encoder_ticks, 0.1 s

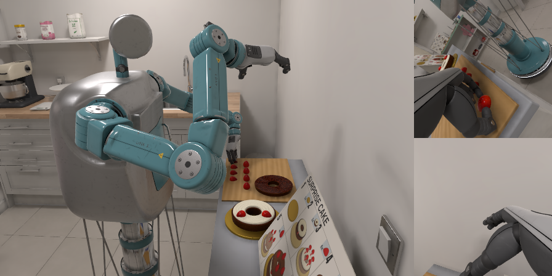R joints 80 31 -30 121 63 -87 86, 446 -57 560, 15 77 -62, 98 -3 20, 96, tips 15 -12 123, 21 106 124, 4 106 125. L joints 37 59 -52 40 119 -83 -144, 358 512 6, 20 -6 -98, 20 98 -2, 13, tips 17 -27 106, 18 -66 107, 6 -44 68. Torso joints 442. Base. Camera 381 -948 716, -10 93 -37, 100 9 -4
2955,2402,1701,3421,2767,1063,3030,96,15,-12,123,21,106,124,4,106,125,2466,2719,1462,2499,3401,1105,412,13,17,-27,106,18,-66,107,6,-44,68,442,0,0,2048

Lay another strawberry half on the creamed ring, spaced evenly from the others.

2955,2402,1702,3421,2767,1063,3030,96,15,-12,123,21,106,124,4,106,125,2476,2747,1421,2540,3437,1120,428,0,18,-29,105,18,-62,106,6,-44,66,442,0,0,2048
